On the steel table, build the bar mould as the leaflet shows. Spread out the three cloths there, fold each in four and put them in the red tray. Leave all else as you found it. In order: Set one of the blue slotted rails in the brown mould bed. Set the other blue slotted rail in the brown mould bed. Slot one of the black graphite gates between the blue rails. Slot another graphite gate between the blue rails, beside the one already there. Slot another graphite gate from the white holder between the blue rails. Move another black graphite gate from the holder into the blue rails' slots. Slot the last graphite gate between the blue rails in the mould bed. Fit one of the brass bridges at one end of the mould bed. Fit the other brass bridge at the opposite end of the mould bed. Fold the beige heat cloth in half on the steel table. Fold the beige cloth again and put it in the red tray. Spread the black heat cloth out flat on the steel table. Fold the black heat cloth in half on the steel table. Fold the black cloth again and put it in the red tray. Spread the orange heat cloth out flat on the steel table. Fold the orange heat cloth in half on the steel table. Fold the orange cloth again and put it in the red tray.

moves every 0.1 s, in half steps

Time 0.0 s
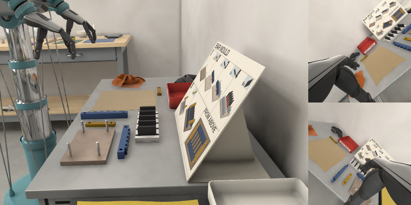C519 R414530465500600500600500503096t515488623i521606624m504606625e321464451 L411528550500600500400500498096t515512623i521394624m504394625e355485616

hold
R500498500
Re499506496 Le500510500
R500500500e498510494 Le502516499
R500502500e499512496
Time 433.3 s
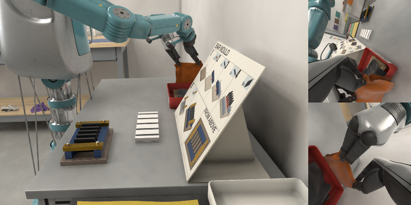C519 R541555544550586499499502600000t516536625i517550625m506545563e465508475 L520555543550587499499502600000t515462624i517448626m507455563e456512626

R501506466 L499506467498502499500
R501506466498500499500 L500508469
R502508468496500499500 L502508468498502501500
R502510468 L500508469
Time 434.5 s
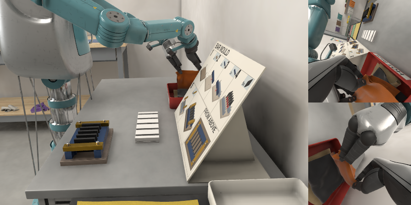C519 R542560527550586494502506600000t516536625i517550625m506545563e462510464 L520560526550587495501505600000t515462624i517448626m507455563e458515612

hold
R500500500
hold
hold
R499502498 L499502498498500501500
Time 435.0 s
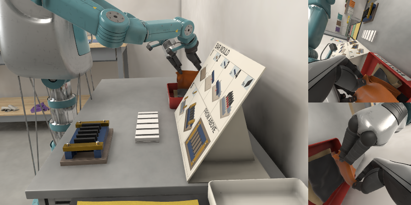C519 R542560526550586494502506600000t516536625i517550625m506545563e462510464 L520560526550587494501506600000t515462624i517448626m507455563e458515611

R500504494 L499504496
R499510490498500501500 L499508490498502499500
R500514485 L498512486498502499500
R500516484496502501500 L499516482496502499500
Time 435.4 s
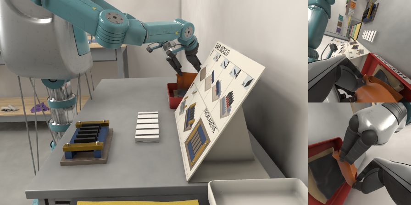C519 R542561524550586493502507600000t516536625i517550625m506545563e462511463 L520561524550586493502507600000t515462624i517448626m507455563e458516610

R501516481 L499516482496502499500
R500516479496502501500 L499516482
R500518479 L499516482498502499500
R500518479496502499500 L499518480496502499500
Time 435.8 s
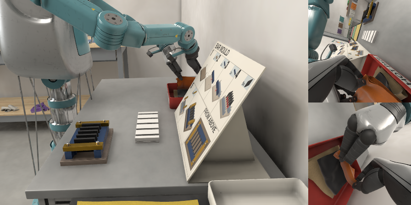C519 R542566520549586490503510599000t516536625i517550625m506545563e461512462 L520565519550586489504510599000t515462624i517448626m507455563e457518606

R501518481 L499518480496502499500
R499518482498502499500 L499518482496502501500
R499520482498502501500 L499518482
R501520481496502501500 L499520482498502501500
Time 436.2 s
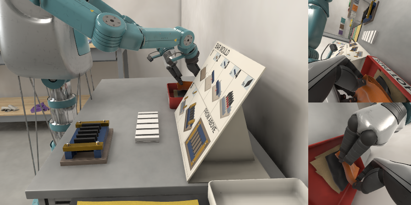C519 R541569516549586488505512599000t516536625i517550625m506545563e460513461 L520569515550586487505512599000t515462624i517448626m507455563e457519602

R501520481 L500520484498502499500
R500518484498500499500 L500518484498502499500
R500518484498502499500 L500518484
R500518485 L500516484498502501500
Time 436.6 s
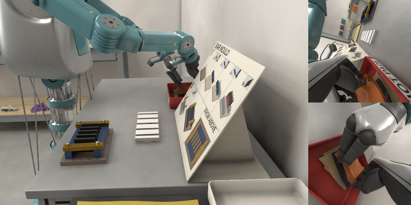C519 R541573512550586485506513599000t516536625i517550625m506545563e459514460 L520573512550585485506514599000t515462624i517448626m507455563e456520598

R501518487496502501500 L501516487496502501500
R501514487 L501514489
R501512489 L499514490498500499500
R501512489498502499500 L499512490498502499500
